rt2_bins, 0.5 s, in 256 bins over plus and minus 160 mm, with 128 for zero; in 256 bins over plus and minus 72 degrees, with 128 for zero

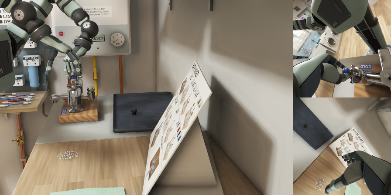R 402 -210 248, 0 0 -100, 100 0 0, 81, tips 13 -10 103, 18 89 104, 3 90 105, -11 90 102. L 362 85 178, 1 0 -100, 60 80 0, 6, tips 13 -27 104, 13 -54 105, 6 -38 53, -8 -36 47. Base. Camera 663 -1212 433, -1 97 -26, 100 0 -2

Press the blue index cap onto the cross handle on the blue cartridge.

0 128 128 128 128 128 128 0 128 128 128 128 128 128 128 128 128 128 128 128 129 126 125 128 128 128 255 128 128 128 128 128 128 128 128 128 128 128 128 128 128 128
